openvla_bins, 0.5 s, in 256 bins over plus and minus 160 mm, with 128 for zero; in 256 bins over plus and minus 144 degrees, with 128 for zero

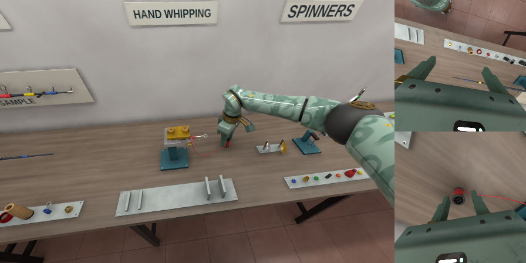R 128 37 647, 0 71 71, -60 57 -56, 50. L -465 76 264, 0 71 71, -99 10 -10, 110. Base. Head -8 45. Camera 524, 0 -71 -71

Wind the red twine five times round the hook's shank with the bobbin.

128 128 129 128 134 134 116 128 128 128 128 128 128 255 128 128 128 128 128
